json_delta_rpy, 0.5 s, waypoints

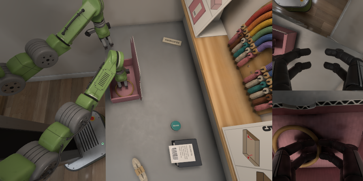R 527 102 5, 3 -1 -100, 32 95 0, 6, tips 18 -13 130, 18 10 130, -18 10 130, -18 -11 131. L 538 329 118, 0 0 -100, 0 100 0, 30, tips 19 23 130, 18 -23 130, -18 -23 130, -18 23 131. Base. Camera 450 -261 799, 14 32 -94, 88 -47 -2

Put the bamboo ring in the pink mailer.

{"right": {"position": {"x": -0.4, "y": 0.1, "z": -2.1}, "rotation": {"roll": 0.1, "pitch": -0.1, "yaw": 0.0}, "grip": 0.07, "thumb": {"thumb_x": 0.0, "thumb_y": -2.2, "thumb_z": 0.2}, "index": {"index_x": 0.0, "index_y": 1.1, "index_z": 0.1}, "middle": {"middle_x": 0.0, "middle_y": 1.1, "middle_z": 0.0}, "ring": {"ring_x": 0.0, "ring_y": -0.9, "ring_z": -0.1}}, "left": {"position": {"x": 0.1, "y": -0.1, "z": 0.0}, "thumb": {"thumb_x": 0.0, "thumb_y": -0.1, "thumb_z": 0.0}, "index": {"index_x": 0.0, "index_y": 0.5, "index_z": -0.2}, "middle": {"middle_x": 0.0, "middle_y": 0.5, "middle_z": -0.2}, "ring": {"ring_x": 0.0, "ring_y": 0.2, "ring_z": 0.0}}}
